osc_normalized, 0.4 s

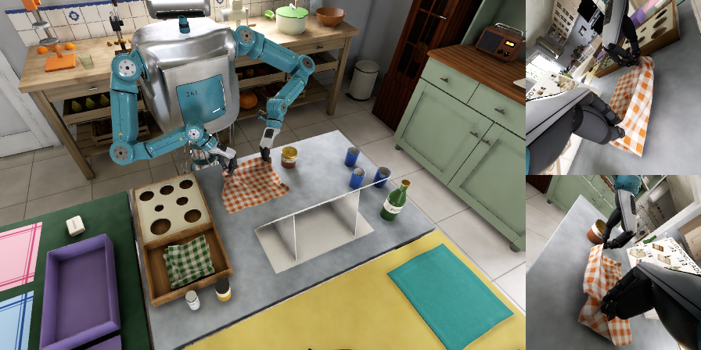R 368 -20 84, 11 -1 -99, 62 78 6, 0, tips 15 35 126, 22 48 125, 4 48 125. L 394 151 83, 11 -2 -99, -62 78 -9, 0, tips 16 -37 125, 21 -51 126, 5 -48 126. Base. Camera 1134 -360 928, -57 38 -73, 54 84 2

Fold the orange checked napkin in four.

[-0.317, 0.045, -0.290, 0.014, 0.153, 0.040, 1.00, 0.000, 0.000, 0.000, 0.000, 0.000, 0.000, 0.000, 0.000, 0.000, -0.315, 0.043, -0.294, 0.028, 0.143, -0.047, 1.00, 0.000, 0.000, 0.000, 0.000, 0.000, 0.000, 0.000, 0.000, 0.000, 0.000, 0.000, 0.000]
